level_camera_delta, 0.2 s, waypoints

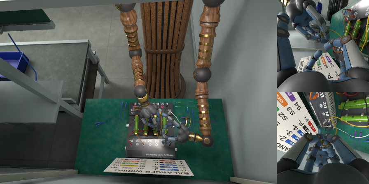R -9 1194 255, 28 75 -60, 89 4 46, 5, tips 0 -11 179, 10 -3 181, 1 14 179, -15 1 181. L 46 1175 223, -93 19 31, 36 53 77, 17, tips 0 19 161, 129 0 170, -1 -18 161, -128 0 171. Base. Camera 1466, -9 92 39, 99 10 0

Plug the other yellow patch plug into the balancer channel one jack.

R500510480511491506495t500512493i478502486m500481489r524499485 L542464486500501500502t500501501i516500488m500499500r483500488 B500500500
